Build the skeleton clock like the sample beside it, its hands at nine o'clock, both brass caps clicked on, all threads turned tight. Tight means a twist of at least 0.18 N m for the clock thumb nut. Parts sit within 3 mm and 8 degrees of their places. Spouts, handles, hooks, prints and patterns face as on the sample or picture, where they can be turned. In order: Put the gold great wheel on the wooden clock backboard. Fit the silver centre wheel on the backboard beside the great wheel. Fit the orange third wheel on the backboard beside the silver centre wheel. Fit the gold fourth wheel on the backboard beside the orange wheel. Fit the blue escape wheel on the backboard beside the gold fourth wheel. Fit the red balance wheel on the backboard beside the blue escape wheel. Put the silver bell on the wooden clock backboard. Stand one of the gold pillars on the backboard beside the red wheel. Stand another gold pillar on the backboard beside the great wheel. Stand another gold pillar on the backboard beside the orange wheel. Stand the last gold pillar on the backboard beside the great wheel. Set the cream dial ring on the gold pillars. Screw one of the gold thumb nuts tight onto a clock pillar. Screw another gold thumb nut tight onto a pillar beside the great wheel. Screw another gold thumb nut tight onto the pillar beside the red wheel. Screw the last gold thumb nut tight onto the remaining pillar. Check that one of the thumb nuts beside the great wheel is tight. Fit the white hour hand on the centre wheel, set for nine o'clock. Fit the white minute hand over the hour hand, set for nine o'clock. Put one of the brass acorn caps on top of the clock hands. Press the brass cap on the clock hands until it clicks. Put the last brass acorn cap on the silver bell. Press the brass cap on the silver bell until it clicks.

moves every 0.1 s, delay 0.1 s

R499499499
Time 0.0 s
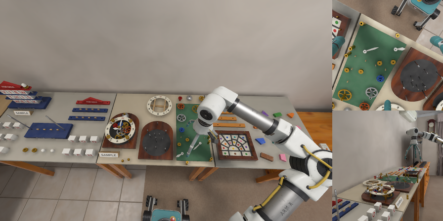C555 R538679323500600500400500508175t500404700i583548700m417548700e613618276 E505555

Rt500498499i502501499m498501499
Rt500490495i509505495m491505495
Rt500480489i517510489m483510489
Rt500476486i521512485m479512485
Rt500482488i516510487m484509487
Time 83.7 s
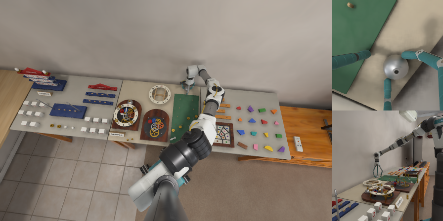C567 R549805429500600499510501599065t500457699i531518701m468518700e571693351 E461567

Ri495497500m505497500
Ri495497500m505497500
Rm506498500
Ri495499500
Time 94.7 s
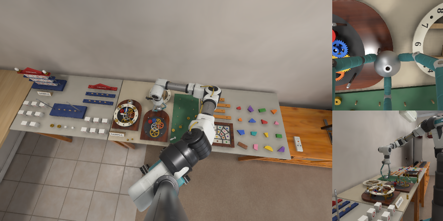C567 R481787373500600504564496577046t500470699i525515699m476514699e567694353 E461567

R491502491
hold
hold
hold
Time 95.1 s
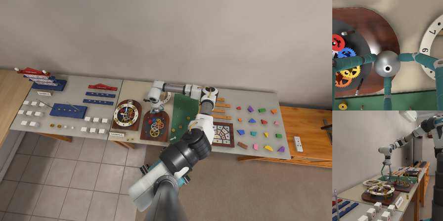C567 R478788370500600504564497577046t500470699i525515699m476514699e564697353 E461567

hold
hold
R500499499
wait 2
R500502498500500499500
R500505498
R500507499i481487494m518487494
R500508499500500499500
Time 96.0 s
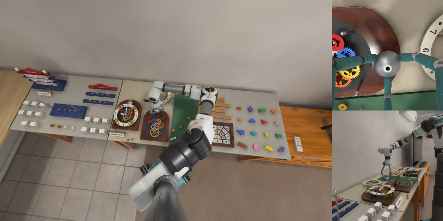C567 R478790370501600504564496577046t500470699i525515699m476514699e563698353 E461567

R500508499
R500510498
R500515499
R500520498
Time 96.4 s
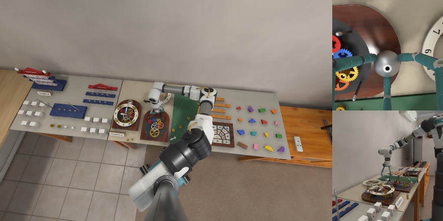C567 R479793370502600504564496577046t500470699i525514699m475514699e562699353 E461567

R500520498
R500515498
R500508499
hold
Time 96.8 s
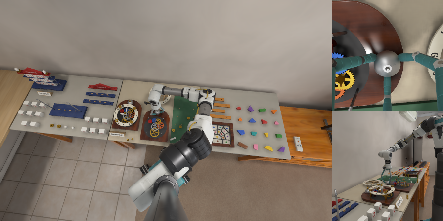C567 R479800370502600504564496577046t500470699i525514699m475514699e561702351 E461567

R500500498
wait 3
R500498499t500511498i486490496m514491496
R500496499t500504500i495497499m505497499
R500488499t500499500i501500500m499500500
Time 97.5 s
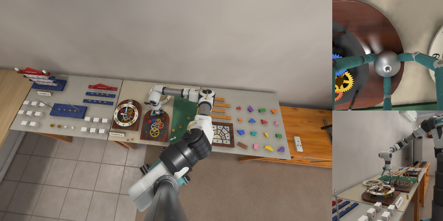C567 R479801370502600504564496577046t500469699i525514700m475514700e561702352 E461567

R499478498t500499500i501501500m499501500
R499463498t500498500i501501500m498501500
R500452499t500498500i502501500m498501500
R500450499t500492500i507505500m492505500
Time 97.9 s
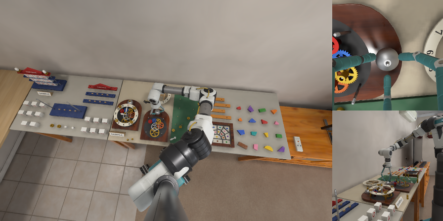C567 R478792370502600504564496577050t500467699i527515700m474515700e562699352 E461567

R500456499i508505500m492505500
R500472498
Rm497502500
hold
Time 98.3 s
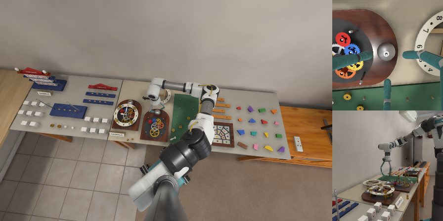C567 R479779370502600504564496577067t500460699i535520700m466520700e564693355 E461567

hold
B499501500
B494505500
B483514501
B471523501
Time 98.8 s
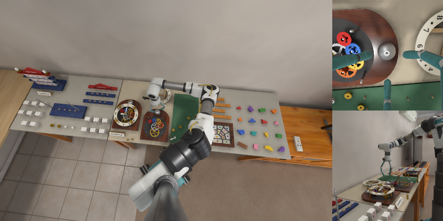C567 R478779369502600504564496577068t500460699i535520700m465520700e564693353 E461567

B462531501
B457535501
B455536502
B457533502
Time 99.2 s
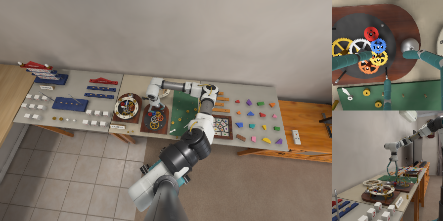C567 R476778368502600504564496577068t500460699i535520700m465520700e561694353 E461567

B463528501
B472521500
B484512500
hold
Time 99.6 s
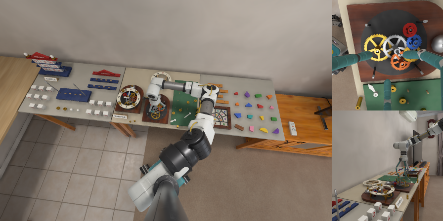C567 R479778372502600504564495577068t500460699i535520700m465520700e566694357 E461567

hold
hold
hold
hold
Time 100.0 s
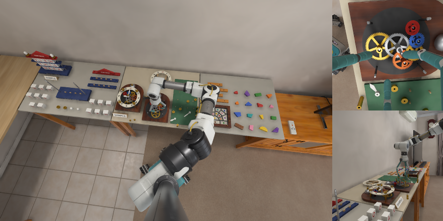C567 R479779371502600504564496577068t500460699i535520700m465520700e565693354 E461567

hold
hold
hold
hold
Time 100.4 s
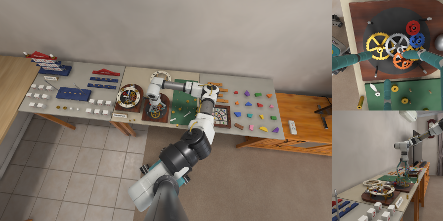C567 R478779370502600504564496577068t500460699i535520700m465520700e564693354 E461567

R500498499
hold
hold
R508494493t500504501i496498500m504498500
R518490486t500509501i491495500m509495500
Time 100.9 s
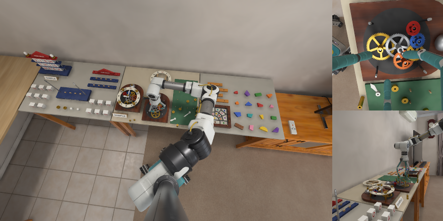C567 R478778370502600504564496577068t500460699i535520700m465520700e564693355 E461567

R532493477499500500500t500512500i489494500m511494500
R543500469t500513500i489494500m511494500
R549507465499500501500t500503500i499499500m501499500
R551510464499500501500t500506499i493496498m507496498
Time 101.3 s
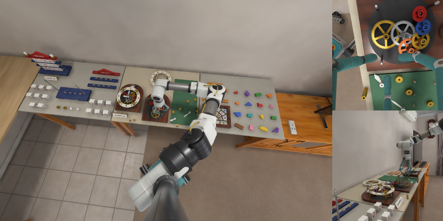C567 R491777362502600503564496577040t500474700i523514700m477513700e578686350 E461567

R551512464498500501500t500503500i498498500m502499500
R551514464t500505500i496497500m504498500
R550516464498500500500t500499501i501500501m499501501
R548517466t500506498i492496498m508495498
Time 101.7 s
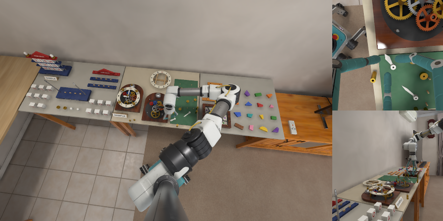C567 R509782349500600502564498577032t500478700i520511699m480512699e592675343 E461567

R539518472498500500500t500502500i498499500m502499500
R529518479t500505499i495497499m505497499
R516512487t500498501i502501501m498501501
hold
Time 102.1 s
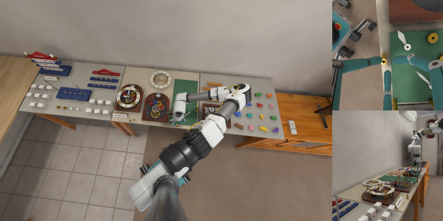C567 R522789340500600500564500577024t500482699i516509699m484509699e597669340 E461567

hold
hold
R498507498
R497516498
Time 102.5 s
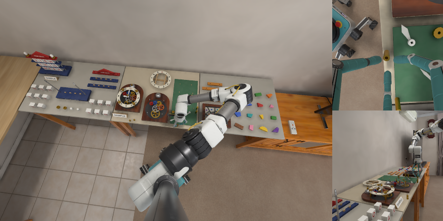C567 R523790340500600500564500577027t500480699i517510699m483510699e597669340 E461567

R497521497
R498521497
R499517498
R500513498
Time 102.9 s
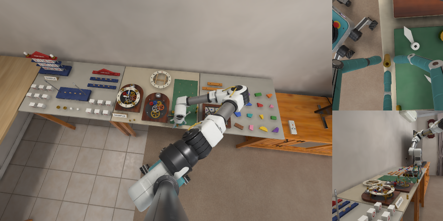C567 R522798339500600500564500577027t500480699i517510699m483510699e595675341 E461567

hold
hold
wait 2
Rt500505500i496498500m504498500
hold
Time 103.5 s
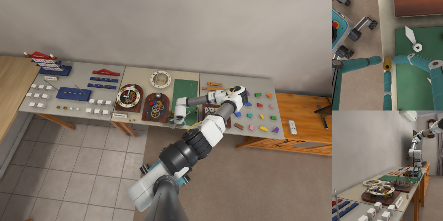C567 R522800339500600500564500577027t500480699i517510699m483510699e595676341 E461567

Rt500505500i496498500m504498500
Rt500505500i496498500m504498500
Rt500505500i496498500m504498500
Rt500505500i496498500m504498500
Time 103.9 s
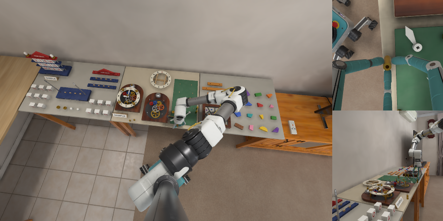C567 R522800339500600500564500577015t500487700i512507699m488507699e595676341 E461567

Rt500500499i496497500m499500500
Rt500504498i496497498m504497498
Rt500506498i493496497m507495497
Rt500506499i496497498m507496498
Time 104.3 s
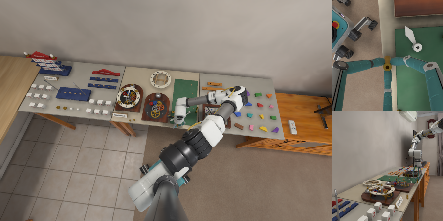C567 R522800339500600500564500577012t500488699i510506699m488507699e595676341 E461567

Rt500504499m506497498
Rm505497498
hold
hold
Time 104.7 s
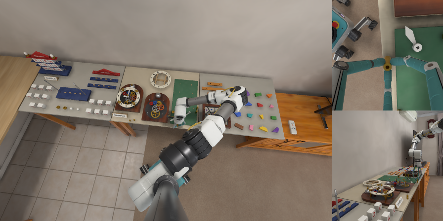C567 R522800339500600500564500577012t500488699i510506699m489507699e595676341 E461567

R499491499t500508497i491495496m509494496
R497483501t500510496i489494495m512492495
R490472508501499500500i489493495
R481466516t500510497i489492495m512491495
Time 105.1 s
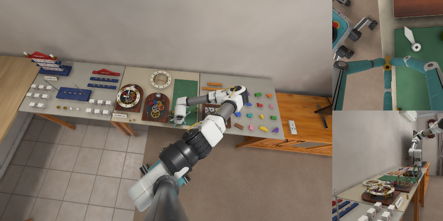C567 R522798339500600500564500577011t500489699i510506699m489507699e595675341 E461567

R470464526500498500500t500511497i488491495m514490495
R463468533t500512496i487491494m515490494
R458472537500498500500
R457476539500498500500
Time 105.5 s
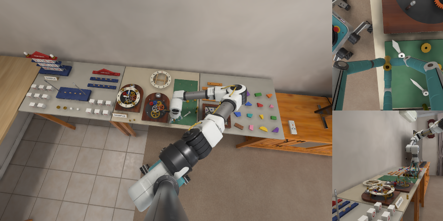C567 R511785350500600500562500578010t500489699i509506699m490506699e590677344 E461567

R456478539500498500500
R455479540500498500500e467519518
R455480540501498500500
R455480540501498500500
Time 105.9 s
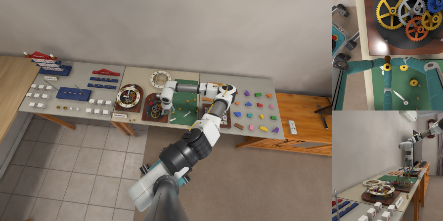C567 R497778362500600499561500580010t500489699i509506699m490507699e582684349 E461567

R456480539501498500500
R456480540501498500500
R456482540501498500500
R455486541501498500500
